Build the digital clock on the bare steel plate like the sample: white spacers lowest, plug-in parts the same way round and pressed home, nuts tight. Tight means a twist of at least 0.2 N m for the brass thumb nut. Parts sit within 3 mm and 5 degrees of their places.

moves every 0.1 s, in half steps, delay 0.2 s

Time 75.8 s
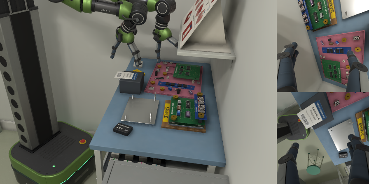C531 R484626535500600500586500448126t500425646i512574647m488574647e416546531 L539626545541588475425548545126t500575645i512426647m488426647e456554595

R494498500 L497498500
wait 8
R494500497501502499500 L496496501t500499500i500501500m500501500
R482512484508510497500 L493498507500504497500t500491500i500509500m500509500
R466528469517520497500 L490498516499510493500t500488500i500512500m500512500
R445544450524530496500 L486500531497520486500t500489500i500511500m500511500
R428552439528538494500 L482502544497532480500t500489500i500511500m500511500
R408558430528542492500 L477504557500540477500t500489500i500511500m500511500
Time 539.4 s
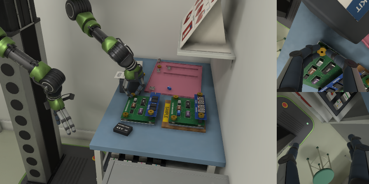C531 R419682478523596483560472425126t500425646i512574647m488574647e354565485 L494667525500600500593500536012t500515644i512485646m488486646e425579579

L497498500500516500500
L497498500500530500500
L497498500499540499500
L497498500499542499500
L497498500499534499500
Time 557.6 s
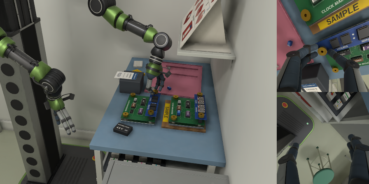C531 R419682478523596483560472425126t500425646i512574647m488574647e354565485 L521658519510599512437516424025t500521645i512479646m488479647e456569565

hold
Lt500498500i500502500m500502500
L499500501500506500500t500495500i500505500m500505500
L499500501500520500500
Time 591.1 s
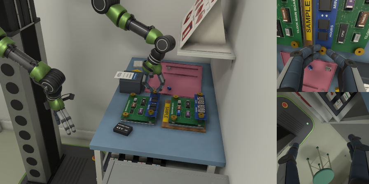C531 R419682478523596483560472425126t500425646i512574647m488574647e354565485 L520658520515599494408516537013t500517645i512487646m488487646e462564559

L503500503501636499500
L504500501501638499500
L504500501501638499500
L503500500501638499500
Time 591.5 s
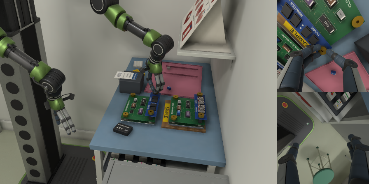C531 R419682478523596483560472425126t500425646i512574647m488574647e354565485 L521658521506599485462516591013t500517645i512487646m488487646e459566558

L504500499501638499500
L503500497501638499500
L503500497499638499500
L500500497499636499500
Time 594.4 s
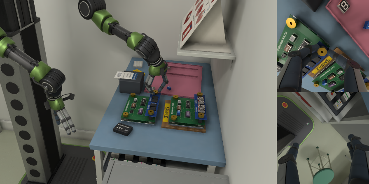C531 R419682478523596483560472425126t500425646i512574647m488574647e354565485 L521659520496600498590504543021t500520644i512482646m488481646e445573565

hold
L499500501t500499502i500499501m500504501
L499500501499502501500
Lt500498501m500502500
Lt500499500i500501500m500502499
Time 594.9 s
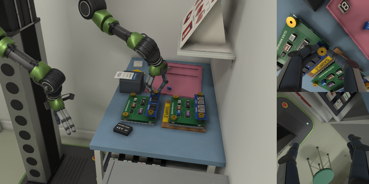C531 R419682478523596483560472425126t500425646i512574647m488574647e354565485 L521659520496600498590504543019t500518645i512481647m488483647e445573565

Lt500491496i500509497m500509496
L497500503t500485493i500513495m500514494
Lt500485493i500513495m500514494
Lt500482492i500513495m500516494
L499498501500508500500t500478489i500517493m500520492
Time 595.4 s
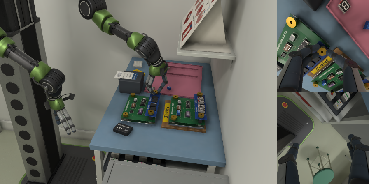C531 R419682478523596483560472425126t500425646i512574647m488574647e354565485 L522660520495600498590505543014t500516644i512484646m488484646e445573565

L499498501500520497500t500476488i500519492m500522491
L499498501500534497500t500473485i500521490m500524489
L499498501500540497500t500474486i500521491
L499498501500542500500t500479490i500516493m500519492
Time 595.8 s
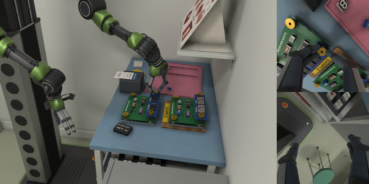C531 R419682478523596483560472425126t500425646i512574647m488574647e354565485 L522660520496600498595504531013t500515644i512485646m488485646e444574566

L499498501500542500500t500476488i500518492m500521491
L499498501500542500500t500474485i500521491m500524489
L499498501499542499500t500474486i500520491m500523489
L499498501499542499500i500521491m500524489
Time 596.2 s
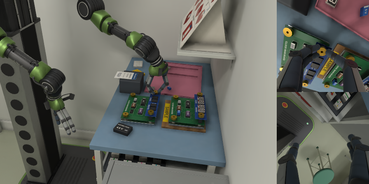C531 R419682478523596483560472425126t500425646i512574647m488574647e354565485 L522660520495600500600505507013t500515644i512485646m488485646e442575568

L497498500499542499500t500473485i500522490m500525488
L497498500500542500500
L497498500500542500500
L499498501500536500500
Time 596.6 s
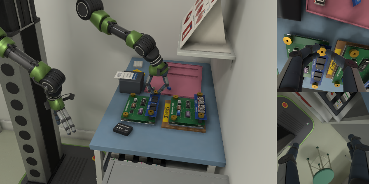C531 R419682478523596483560472425126t500425646i512574647m488574647e354565485 L522660520496600500599504486013t500515644i512485646m488485646e440575570

hold
hold
hold
L499498501
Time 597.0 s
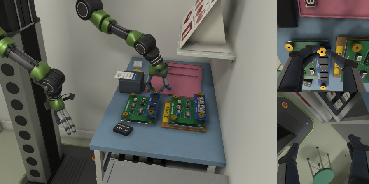C531 R419682478523596483560472425126t500425646i512574647m488574647e354565485 L522660520496600501595505471013t500515644i512485646m488485646e440575571

hold
Lt500479489i500517493m500519492
L499498501499502499500t500492497i500506498m500507498
L499498501500500500500t500501500i500499500m500499500
L499496501501486499500t500502500i500498500m500498500
L499496501501464499500i500498500m500498500
L497498503501432499500
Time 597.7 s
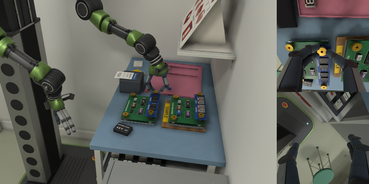C531 R419682478523596483560472425126t500425646i512574647m488574647e354565485 L522660520496600501596504471017t500517644i512483646m488484647e440575571

L497498503500408500500
L500498503500398500500
L500498503501408499500
L500498503500438497500
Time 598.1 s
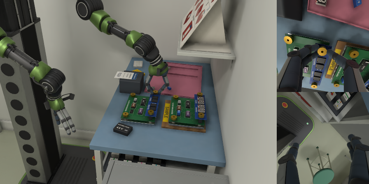C531 R419682478523596483560472425126t500425646i512574647m488574647e354565485 L521659520495600499598505517020t500519644i512482646m488482647e442574568

L499498501501468499500
Lm500502499
L499498501500498500500
hold
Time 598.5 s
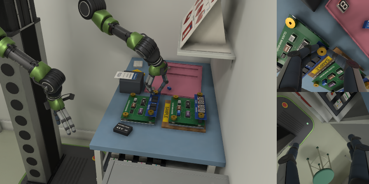C531 R419682478523596483560472425126t500425646i512574647m488574647e354565485 L522659520497600499590504543020t500518644i512482646m488481647e445573565

hold
Lm500502499
L499500501t500499502i500503501m500499500
L499500501499502501500
Lt500501501i500504500
L499500501t500495498i500504498m500505499
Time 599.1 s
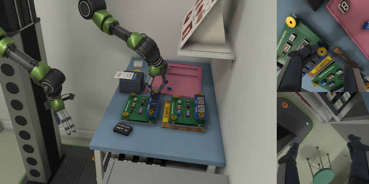C531 R419682478523596483560472425126t500425646i512574647m488574647e354565485 L522659520496600498590504543019t500518645i512483647m488481646e445573565

Lt500485493i500512495m500512496
Lm500512496
Lt500484493i500513495m500513496
Lt500482492i500515494m500515495
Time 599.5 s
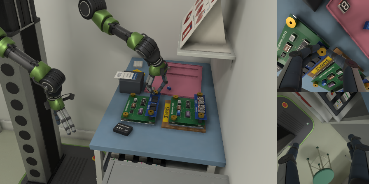C531 R419682478523596483560472425126t500425646i512574647m488574647e354565485 L522660520496600498590505543015t500516644i512484646m488483646e445573565

L499498501500502500500t500481491i500517493m500516494
L499498501500514500500t500480491i500517493m500517494
L499498501501528499500
L497498500500538497500t500477489i500519492m500519492
L499498501500542497500t500475486i500522490m500521490
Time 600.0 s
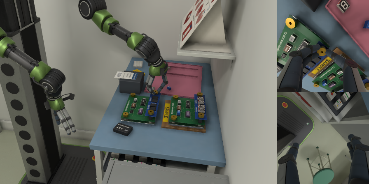C531 R419682478523596483560472425126t500425646i512574647m488574647e354565485 L522660520496600499594505534014t500515644i512485646m488484646e444573566

L500498500499542499500t500472484i500524489m500523489
L500498500500542500500
L499498499500542500500
L497498500500542500500
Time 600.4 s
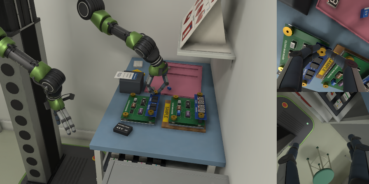C531 R419682478523596483560472425126t500425646i512574647m488574647e354565485 L522660520496600499599504513013t500515644i512485646m488484646e442574568

L497498500499542499500
L497498500499542499500
L497498500499542499500
L499498499500540500500
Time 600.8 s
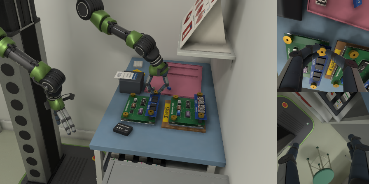C531 R419682478523596483560472425126t500425646i512574647m488574647e354565485 L522660520496600500599504489013t500515644i512485646m488484645e441575570

L499498499500528500500
hold
L499498501499506499500
hold
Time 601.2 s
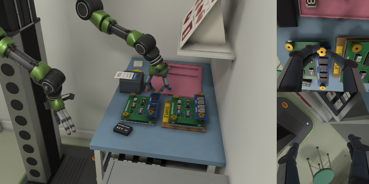C531 R419682478523596483560472425126t500425646i512574647m488574647e354565485 L522660520496600501596505472013t500515644i512485646m488484645e440575571

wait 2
L497498500500502500500t500486494i500513495m500512495
L497498500500500500500t500501500i500501500m500501500
L499496501500486500500t500501500i500499500m500499500
L499496501500466500500t500501500i500498500m500498500
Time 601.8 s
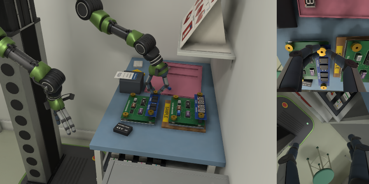C531 R419682478523596483560472425126t500425646i512574647m488574647e354565485 L522660520496600501595504471014t500516644i512485646m488484646e440576571

L499498501501434501500
L499498501503408500500
L500498503501398499500
L500498503501408499500t500499499
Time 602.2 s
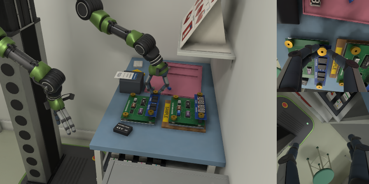C531 R419682478523596483560472425126t500425646i512574647m488574647e354565485 L521660520495600500600505494019t500518644i512483646m488482646e442575569

L500498503500438497500
L499498501
Li500501499
L499498501500498500500
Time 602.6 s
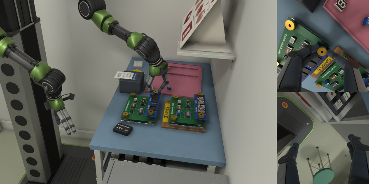C531 R419682478523596483560472425126t500425646i512574647m488574647e354565485 L522659520496600498591504541019t500518644i512482646m488481646e445573565

Lt500499500m500502500
hold
Lt500495499i500505499m500506499
L499500501t500487495i500512496m500512496
L497500503499500501500t500481492i500517494m500517494
hold
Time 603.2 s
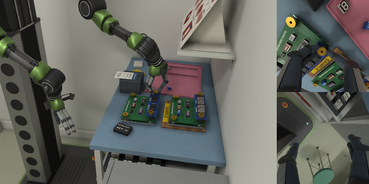C531 R419682478523596483560472425126t500425646i512574647m488574647e354565485 L522659520496600498590504543016t500516643i512484645m488483646e445573565

Lt500480491i500517493m500518493
Lt500478489i500520492m500520492
Lt500475487i500522490m500522490
Lt500474486i500523490m500523490
L499500501500504500500
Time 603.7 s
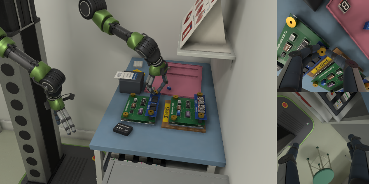C531 R419682478523596483560472425126t500425646i512574647m488574647e354565485 L522660520496600498590505543014t500515643i512485645m488484646e445573565

L499500501501516499500
L497500500501530499500
L497500500501538499500
L497500500500542500500
L499500501500544500500
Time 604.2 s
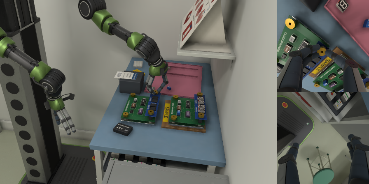C531 R419682478523596483560472425126t500425646i512574647m488574647e354565485 L522660520496600499594504534013t500515643i512485646m488484646e444574566

L497500500500544500500
L497500500500544500500
L497500500500542500500
L499500501499534499500
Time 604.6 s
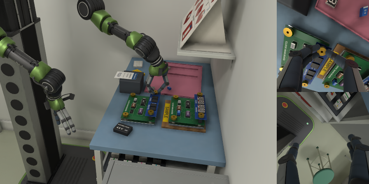C531 R419682478523596483560472425126t500425646i512574647m488574647e354565485 L522660520496600500599504510014t500515643i512485646m488484646e442575568

L499500501499526499500
L497500500499520499500
L497500500500516500500
L499498501500496500500
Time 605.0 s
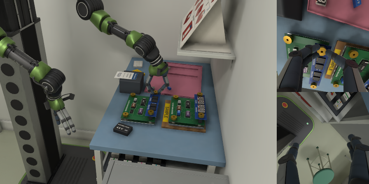C531 R419682478523596483560472425126t500425646i512574647m488574647e354565485 L522660520496600501600504491014t500515643i512485646m488484646e441575570

hold
hold
hold
hold
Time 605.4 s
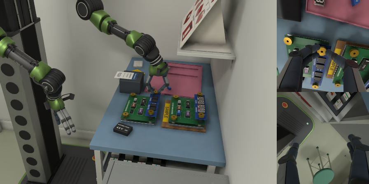C531 R419682478523596483560472425126t500425646i512574647m488574647e354565485 L522659520496600501600504493013t500515643i512485646m488484646e441575570

L497500500500516500500
L497500500500530500500
L497500500497542500500
L497500500497544500500
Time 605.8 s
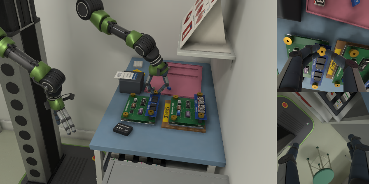C531 R419682478523596483560472425126t500425646i512574647m488574647e354565485 L522659520496600501599504487014t500515643i512485646m488484646e441575570

L497500500499532499500
hold
L497500500500508500500
hold
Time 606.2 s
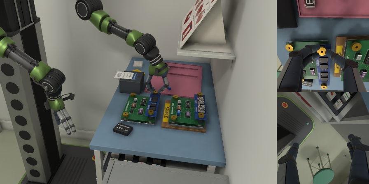C531 R419682478523596483560472425126t500425646i512574647m488574647e354565485 L522659520496600501595504469014t500515643i512484646m488484646e440576572

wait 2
Lt500486494i500513495m500512495
L497500500501500501500t500499500i500501500m500501500
Lt500501500i500499500m500499500
L499498501t500502500i500497500m500497500
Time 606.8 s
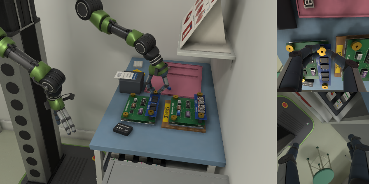C531 R419682478523596483560472425126t500425646i512574647m488574647e354565485 L522659520496600501595504468015t500516643i512484646m488484646e440576571

L499500501500500500500
hold
hold
hold
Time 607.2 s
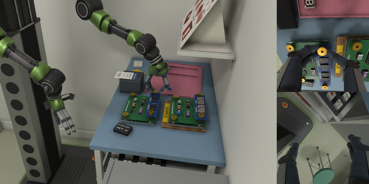C531 R419682478523596483560472425126t500425646i512574647m488574647e354565485 L521660520495600502595505468021t500519643i512481646m488480646e440576571

L499482501t500504502i500501501m500502501
L500466503500498500500t500497500i500505499m500505499
L508458514500490500500t500485494i500514495m500514495
L517464531500478497500t500472486i500522490m500522490
L537488559500458497500t500503503i500496502m500497502
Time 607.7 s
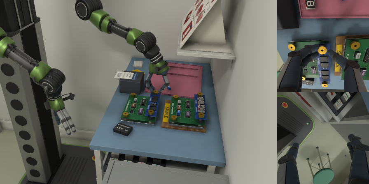C531 R419682478523596483560472425126t500425646i512574647m488574647e354565485 L522656520495600501595505470012t500515643i512486645m488486645e439576572

L552512584501440496500t500513507m500489505
L563534601501428496500
L563542603501424493500
L562542596500430494500
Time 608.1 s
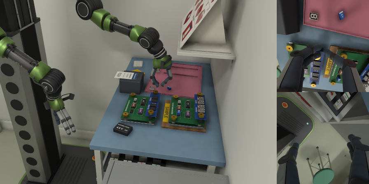C531 R419682478523596483560472425126t500425646i512574647m488574647e354565485 L531657535497600500600503505017t500518645i512484647m488484647e442575573

L554538585501438496500
L542530568501452496500
L530522550501464496500
L515512530500478497500
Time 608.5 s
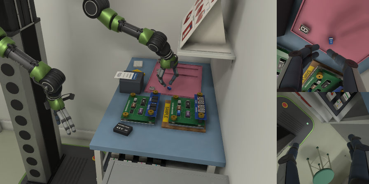C531 R419682478523596483560472425126t500425646i512574647m488574647e354565485 L540663549499600500592501539019t500519645i512483647m488483647e450573572

hold
hold
hold
hold
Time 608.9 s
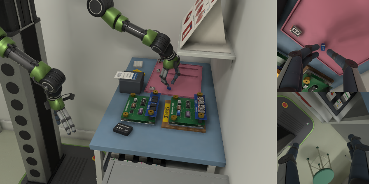C531 R419682478523596483560472425126t500425646i512574647m488574647e354565485 L541665551500600500589500545019t500519645i512483647m488483647e453572572

hold
hold
L499498499
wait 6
L499508501
L499518501
L499530501
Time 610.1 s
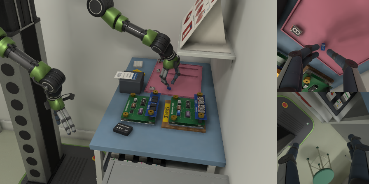C531 R419682478523596483560472425126t500425646i512574647m488574647e354565485 L541665551500600500589500545019t500519645i512483647m488483647e453571572

L499532501
L497528500
L499520501
hold
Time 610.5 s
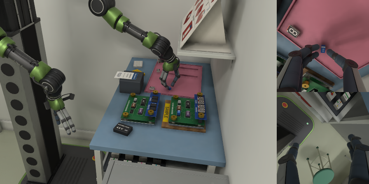C531 R419682478523596483560472425126t500425646i512574647m488574647e354565485 L541669551500600500589500545019t500519645i512483647m488483647e457570571

hold
hold
hold
L497500500501500501500t500496500i500505500m500505500
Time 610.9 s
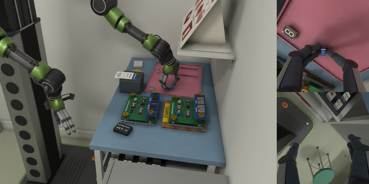C531 R419682478523596483560472425126t500425646i512574647m488574647e354565485 L541671551500600500589500545019t500519645i512483647m488483647e458569570

Lt500495500
Lt500495500i500506500m500506500
L500498500t500495500i500506500m500506500
Lt500499500i500503500m500506500
L499498501t500497499i500502499m500502499
